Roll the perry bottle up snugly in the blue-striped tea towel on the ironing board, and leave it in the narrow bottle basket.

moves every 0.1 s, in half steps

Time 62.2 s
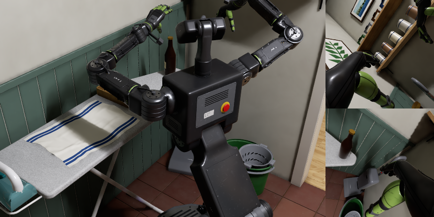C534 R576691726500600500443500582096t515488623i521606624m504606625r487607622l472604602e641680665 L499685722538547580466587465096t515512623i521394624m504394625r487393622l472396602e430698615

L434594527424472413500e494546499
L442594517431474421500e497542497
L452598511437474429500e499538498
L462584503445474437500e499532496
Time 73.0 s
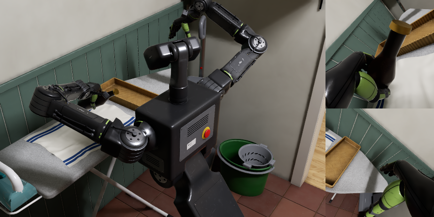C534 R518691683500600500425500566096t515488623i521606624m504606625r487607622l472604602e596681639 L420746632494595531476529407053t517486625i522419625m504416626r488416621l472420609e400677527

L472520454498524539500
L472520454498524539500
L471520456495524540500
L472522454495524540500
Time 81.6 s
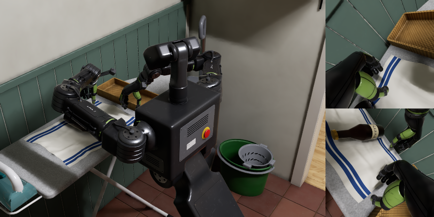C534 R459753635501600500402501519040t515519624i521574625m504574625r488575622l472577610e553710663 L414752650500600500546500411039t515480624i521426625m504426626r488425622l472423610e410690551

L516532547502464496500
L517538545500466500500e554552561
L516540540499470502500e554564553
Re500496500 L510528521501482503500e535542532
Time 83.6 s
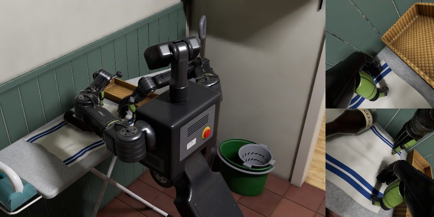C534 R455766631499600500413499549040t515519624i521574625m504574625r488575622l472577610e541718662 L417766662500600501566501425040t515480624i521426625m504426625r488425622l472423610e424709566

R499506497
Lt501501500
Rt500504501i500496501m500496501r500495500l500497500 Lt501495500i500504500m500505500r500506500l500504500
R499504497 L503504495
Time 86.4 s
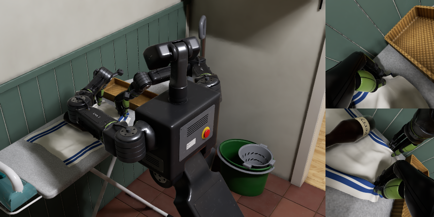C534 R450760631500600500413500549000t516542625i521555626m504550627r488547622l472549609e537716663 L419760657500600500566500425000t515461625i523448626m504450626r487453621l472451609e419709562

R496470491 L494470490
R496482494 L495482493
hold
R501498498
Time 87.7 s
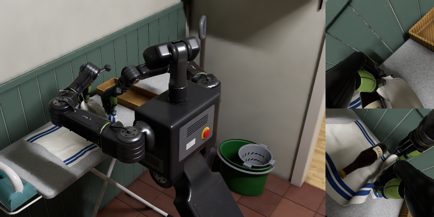C534 R437747615500600500405500531000t516542625i521555626m504550627r488547622l472549609e518709659 L406747641500600501568501427000t515461625i523448626m504450626r487453621l472451609e405701547

R449480433500478500500 L450480436498496499500e465490441
R447488432500480500500 L447488432500496500500e465492432
R445496431499480502500e436494467 L446494430500496500500e468500436
R447504432499478502500 L449500433500496500500e473504434
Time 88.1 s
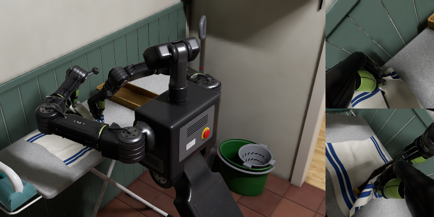C534 R425744600500600500401500515000t516542625i521555626m504550627r488547622l472549609e502707652 L394744627500600500570500429000t515461625i523448626m504450626r487453621l472451609e397700533

R459520445499484502500 L455514443500496500500
R470538458500492500500 L466532453
R480548474 L478542468
R489552483 L486548479
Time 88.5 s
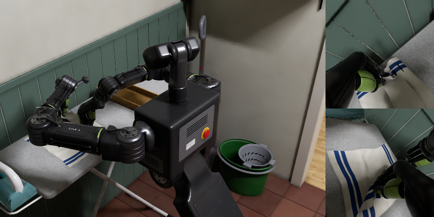C534 R417752590500600501400500507000t516542625i521555626m504550627r488547622l472549609e494711646 L386750616500600501572500430000t515461625i523448626m504449626r487453621l472451609e394703522

R495548488499500502500 L491546486
R496540491 L496540491
R497534496 L500542496
R498530499 L501540498
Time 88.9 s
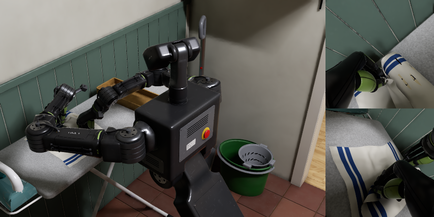C534 R416761588500600500400500507000t516542625i521555626m504550627r488547622l472549609e493717644 L383758614500600501572501430000t515461625i522449626m504449626r487453621l472451609e393708519

R502516501 L504530500
hold
R504502505
L511510506
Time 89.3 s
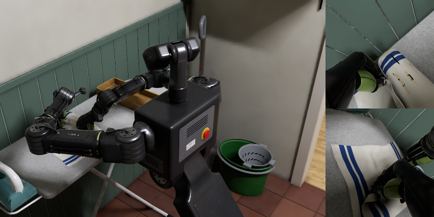C534 R415763588499600501400499507000t516542625i521555626m504550627r488547622l474549609e493718644 L383761613500600501572501431000t515461625i522449626m504449626r487453621l472451609e393709519

hold
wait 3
R505498503
Rt500511496i500494498m500497498r500503500l497503501 L509508505t501488496i498505498m500502498r500497501l500497501
R505496503t500499499i500502499m500506499r500507499l497508501 Lt501499498i499496500m500494499r500489501l499490501
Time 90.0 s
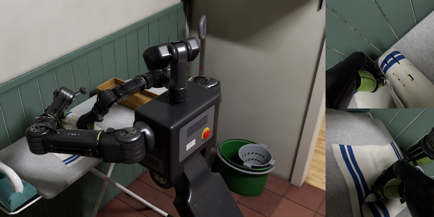C534 R415763588499600501400499507000t516542625i521555626m504550627r488548622l474550609e493718644 L383761614500600501572501431000t515461625i522449626m504449626r487453622l472450609e393709519

Rt499489499i500509499m500513500r500516500l497514501 L509506505t500509499i499487500m500488499r500485500l499485501
Rt499486499i500510499m500513499r500513500l499514499 L507502504t501511500i500483501m500486500l500487500
R501492498t499493500i500502500m500505500r500505500l500505499 L503492499t500506500i500493499m500496500r500496499l501496499e500490504
R497476492t500488500i500509500m500511499r500510500l500512499 L496474491500508500500t500511500i500489499m500489500r500488500l500489499
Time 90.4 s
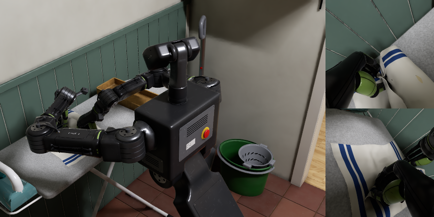C534 R416763589500600500400500507017t515531624i521564625m504562625r488562622l473563609e493718644 L384761614500600500571500430020t515470624i521435626m504436625r487439622l472436609e393709520

R493460487t500488500i500511500m500512500r500513500l500517499e484474492 L487460482500518500500t500511500i500491499m500489500r500487500l500489500
R486458479r500511500l500513500e478472486 L472462472500522500500l500489500
R480466469500502500500i500505500r500506500l500505500e470480475 L458472463500522500500r500495500l501495500
R473486457e461494462 L448482457500522500500
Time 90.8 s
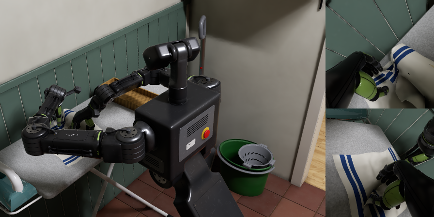C534 R412755584500600500400500508039t515520624i521574625m504574625r487574622l473578609e488713641 L378755608500600500560500420040t515480624i521426625m504426625r487426622l472424609e392705512

R467502447l500499500e457502453 L442492455500520500500
R464512443l500499500e457504448 L441498454500520500500
R464512443 L441496454502520501500
R464510443499502502500 L442496452502520501500
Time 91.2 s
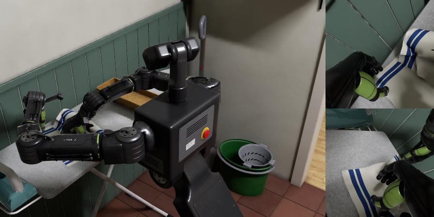C534 R404757572500600500400500508040t515519624i521574625m504574625r487574622l473577609e479713630 L364754598500600500547500412040t515481624i521426625m504425625r487425622l472423609e391706502

R468510448 L447496455500520500500
R482506468 L468496475
R497500489 L492498494499504502500
hold
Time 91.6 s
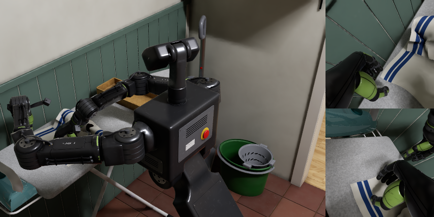C534 R399759564500600500400500509040t515519624i521574625m504574625r487574622l473577609e474715622 L356754592500600500539500408040t515481624i521426625m504425625r487425622l472423609e391707499

hold
hold
hold
hold
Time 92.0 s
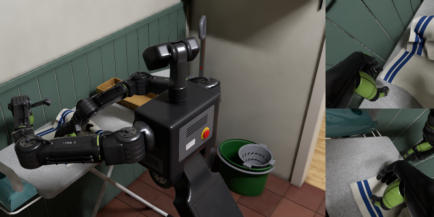C534 R399759564499600500400499509040t515519624i521574625m504574625r487574622l473577609e474715622 L356754592500600500539500408040t515481624i521426625m504425625r487425622l472423609e391707499

L504498500
hold
hold
hold
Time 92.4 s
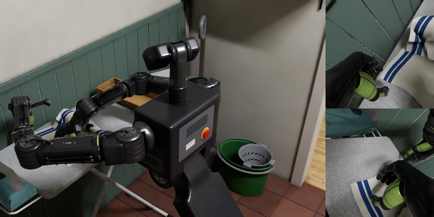C534 R399759564499600500400499509040t515519624i521574625m504574625r487574622l473577609e474715622 L356754592500600500539500408040t515481624i521426625m504425625r487425622l472423609e391707499

R501510498500504500500 L513512509500486500500
R497520496501508498500 L522526518500472500500
R499522497501508498500 L526532520500468500500e500502513
R501516498 L522530518500470500500
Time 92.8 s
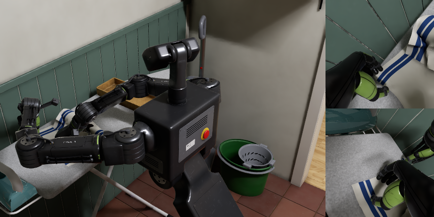C534 R398763564501600500401500514040t515519624i521574625m504574625r487574622l473577609e473717620 L360760596500600500556500417040t515481624i521426625m504425625r487425622l472423609e391708501

R503512499e498504495 L518526514500478500500
R503510499e501500498 L513524509500486500500
R502514501 L507522504
R502514501 L503522499
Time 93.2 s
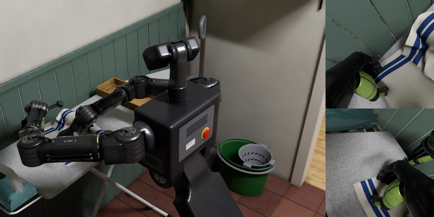C534 R398766564500600500401500514040t515519624i521573625m504573625r487574622l473577609e473718620 L362766597501600500563500422040t515481624i521426625m504425625r487425622l472423609e391709503

R503508499
L503502499
hold
Ri500501501m501502501
Rt501505500i500496500m501496500r500495500l500495500 Lt500494500i500504500m500505500r500505500l500505500
R502504501 L504502497
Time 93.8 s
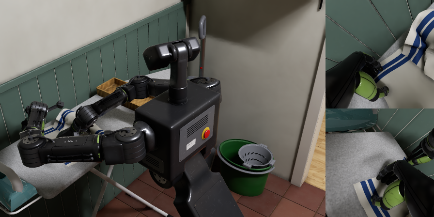C534 R398766564499600501401499514039t515519624i521573625m504573625r487574622l473576609e473718620 L362766597500600500563500422040t515481625i521426625m504426625r487426622l472424609e391710503

R501502503i500495500m500496500r500495500l500495500 L506502496t500494500i500504500m500505500r500505500l500505500
R500500504t500504500m500496500r500495500l500495500 L506502496t500494500i500504500m500505500r500505500l500505500
R500500504t500504500i500495500m500496500r500495500l500495500 L505502498t501494500i500504500m500505500r500505500l500505500
R501502507t500504500i500495500m500496500r500495500l500495500 L506502497t501494500i500504500m500505500r500505500l500505500
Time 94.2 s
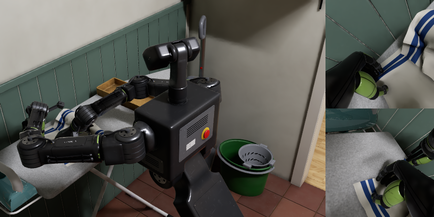C534 R397766564500600500401500514029t515524624i521569625m504568625r487566622l473569609e473718620 L363766597501600500563500422029t514477625i521432625m504433625r487433622l472432609e391710503

R501502507t500504500i500495500m500496500r500495500l500495500 L506502497t501493499i500504500m500505500r500505500l500505500
Rt500504500i500495500m500496500r500495500l500495500 L508502497t501493499i500504500m500505500r500505500l500505500
R502502505t500504500i500494500m500496500r500495500l500495500 L508502497t501493499i500504500m500505500r500505500l500505500
R499502506t500504500i499494500m500496500r500495500l500495500 L508502497t501495500i500504500m500505500r500505500l500506500
